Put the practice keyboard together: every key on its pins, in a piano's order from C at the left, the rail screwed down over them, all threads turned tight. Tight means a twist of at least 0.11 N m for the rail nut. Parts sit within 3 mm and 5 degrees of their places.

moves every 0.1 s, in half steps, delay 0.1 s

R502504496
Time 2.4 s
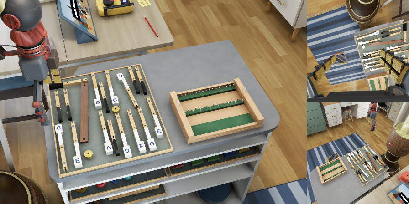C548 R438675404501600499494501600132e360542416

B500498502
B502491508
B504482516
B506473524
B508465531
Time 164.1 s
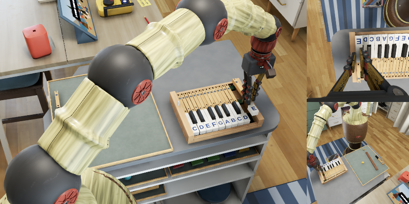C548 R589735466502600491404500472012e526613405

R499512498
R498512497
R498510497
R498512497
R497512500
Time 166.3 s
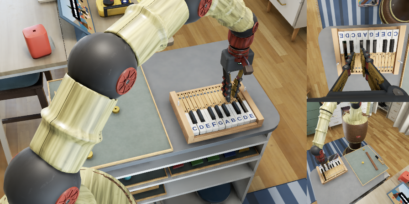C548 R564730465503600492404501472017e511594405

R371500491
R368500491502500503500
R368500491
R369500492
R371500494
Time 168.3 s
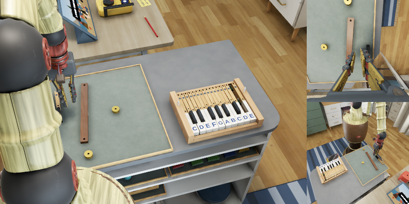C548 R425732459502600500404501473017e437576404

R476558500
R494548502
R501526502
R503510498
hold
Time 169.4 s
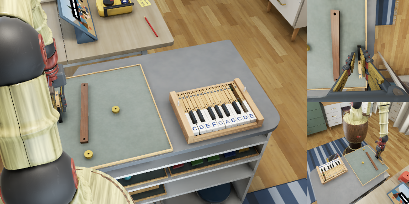C548 R421742459500600500404500473017e435584408

hold
hold
R496506498
R491514501
R493518500
R497516500
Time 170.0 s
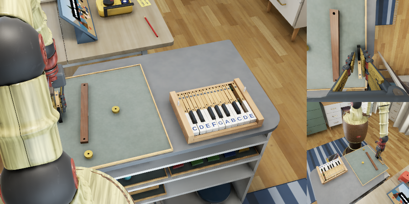C548 R420744460500600500404500473017e433585409

R499512498
R500506497500500500483
hold
hold
hold
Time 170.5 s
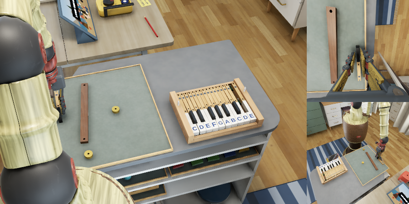C548 R420746460500600500404500473014e433587410

hold
hold
hold
hold
R502498499
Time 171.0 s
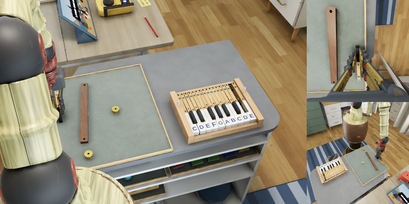C548 R420746460500600500404500473010e433587410

R502482499
R502462499
R503430500
R512410499
R546416499
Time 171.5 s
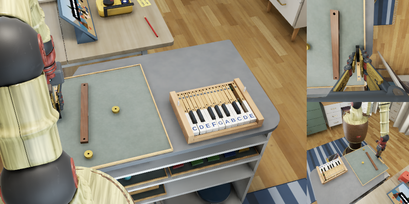C548 R420735460500600500404500473010e435576403

R586440500
R613470503
R624492505500500500500
R627504503
R626502501
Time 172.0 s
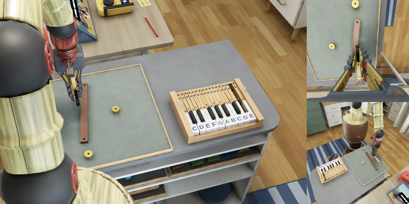C548 R446724461499600500404499472010e452570400

R626500501
R627500503
R627502503
R627504503
R627504503
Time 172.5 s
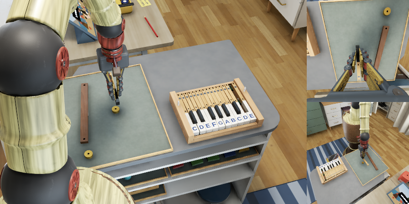C548 R479724462499600500404499472010e470571401

R627502503
R627502503
R627502503
R624502502
R626502504
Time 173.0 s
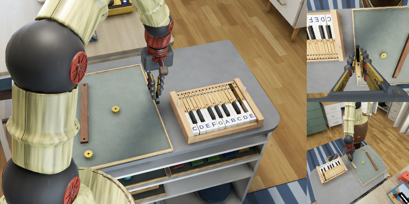C548 R513724463499600500404499473010e488576401

R626502504502500499500
R624502502
R624502502
R624502502
R623502503
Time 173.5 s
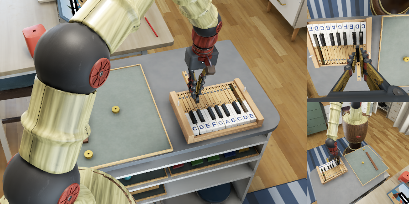C548 R551724464499600500404499473010e506585400

R623502503
R623502503
R616504504
R590520502
R562536500
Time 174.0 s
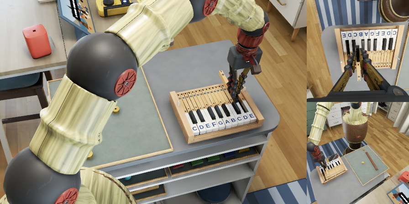C548 R580725465499600500404499473010e522599400

R529544499
R509540499
R498526497
hold
hold
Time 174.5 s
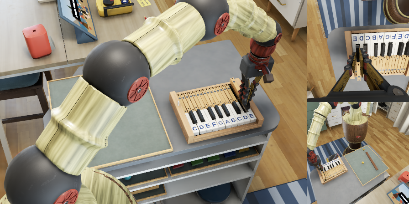C548 R586734465500600500404500473010e525606401

hold
hold
hold
R497500500
R494498499
hold
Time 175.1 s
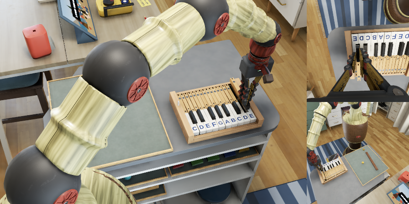C548 R585733465500600500404500473010e525606402

hold
hold
hold
R499510496
R499518496
R499520496499500498500
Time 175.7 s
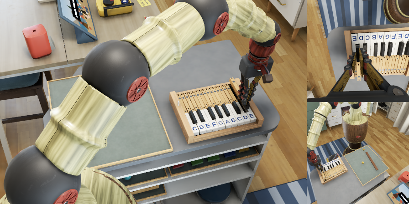C548 R586735465500600500404500473010e526608402

R499512498
R496510498
R498508497
R498510497
R499512498
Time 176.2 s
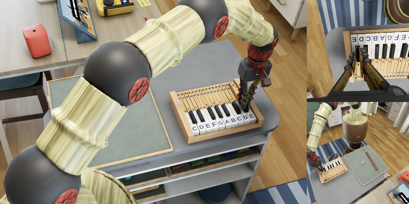C548 R586738465501600499404500473010e526609402

R498518497
R499516498500498500510
R498510497500498500505
R498502497
hold
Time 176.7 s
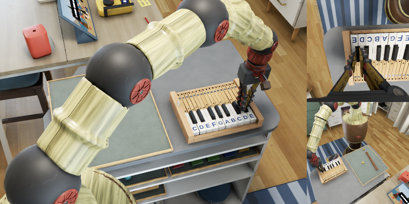C548 R586741465500600499404500472011e526612403

hold
hold
hold
hold
R499482498
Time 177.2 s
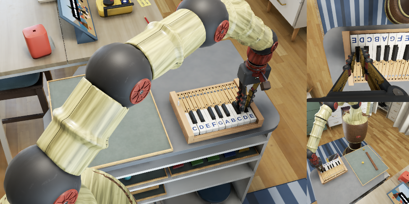C548 R586741464500600499404500472015e526612403

R493462497
R469444495500502500500
R438442492500502500521
R407462490500502500500
R384488489500504500500
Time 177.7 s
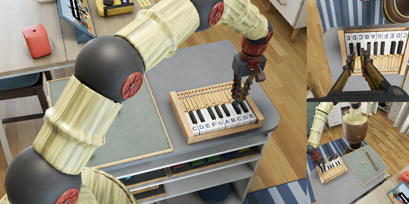C548 R574729464501600500404501473015e519597401

R376502488498504501500
R377500489498504501500
R377500489498504501500
R376500488500504503500
R376500488500504503500
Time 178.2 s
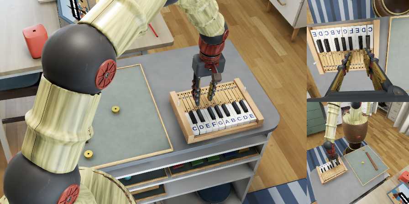C548 R541730461501600500403501477036e502584401

R376500488501504502500
R375500491500504500500
R377500489498504501500
R377502489500504503500
R377500489500504503500
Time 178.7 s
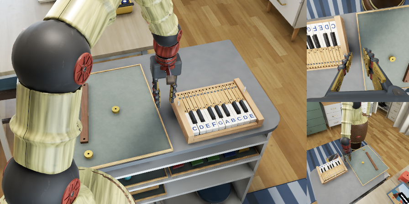C548 R507730459501600500402501481036e484577401

R376500488500504503500
R377500489501504502500
R377502489501504502500
R377502489498504501500
R378500491
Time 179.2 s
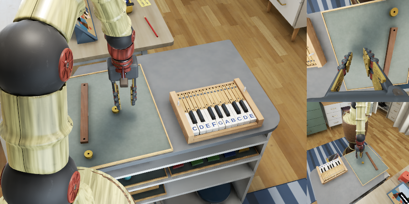C548 R474730456501600500401501485036e465573401

R380502490500504503500
R385508491
R395516491500502503500
R428538492500502503500
R462556498
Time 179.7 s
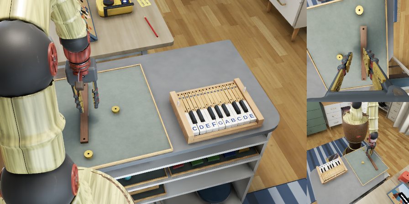C548 R445735454501600499401501487036e449574402

R487560499
R498546501
R502526499
hold
hold
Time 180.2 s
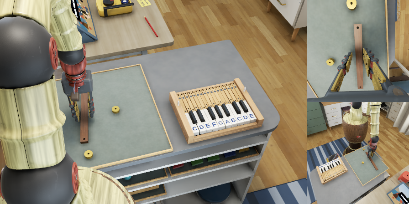C548 R444743454500600499401500487036e448582407

hold
hold
R504502499
R506502498
hold
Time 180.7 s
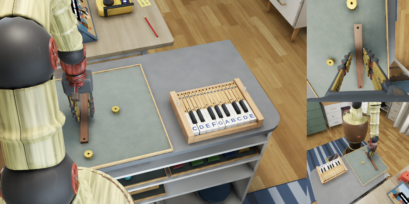C548 R444743454500600500401500487036e448582407

hold
hold
R496512501
R491524501
R493532497
R499530498
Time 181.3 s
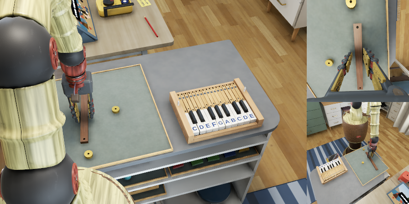C548 R443746455500600499401500487036e447585410

R502518499
R503508498502500499464
hold
hold
hold
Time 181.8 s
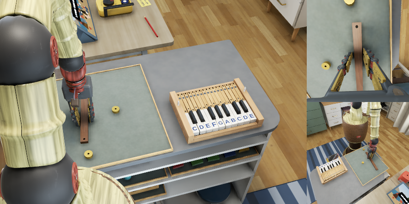C548 R443750454501600500401501487036e447587410

hold
hold
hold
hold
hold
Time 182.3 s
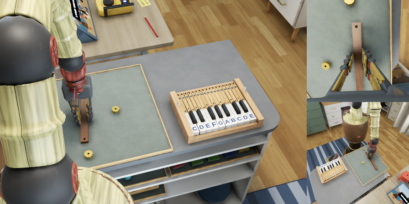C548 R443750454501600500401501487026e447587410

hold
R502498499
R502482499
R502460499
R502426499501502502500
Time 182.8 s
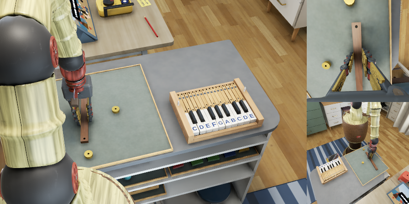C548 R443747455501600500401501487025e447583408

R512404499498504501500
R545408505498518501500
R581430511498532501500
R610464517498542501500
R626490518499548498500
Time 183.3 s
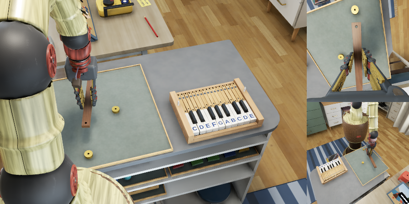C548 R458725457499600500400499508025e457570399

R630502518499550498500
R629502519500550497500
R629502516500550497500
R630502518500550497500
R632502519500550497500
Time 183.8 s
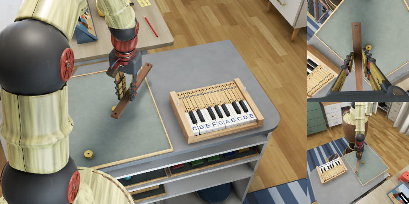C548 R489725461499600500412499548025e476573401

R630502518500550497500
R629502519500550497500
R629502519500552497500
R629502519500552497500
R626502518500548497500
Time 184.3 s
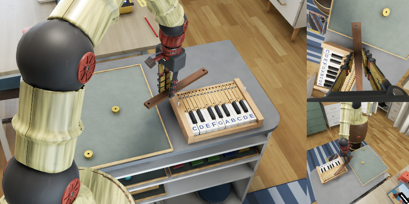C548 R528725467499600500448500585025e494581403

R611510514500542497500
R590518512500536497500
R555530508500524497500
R524536503
R504526499502502499500
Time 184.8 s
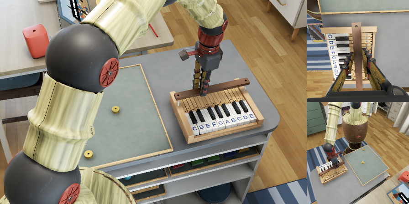C548 R548730470499600499472500596025e506591405

R499508498
hold
hold
hold
hold
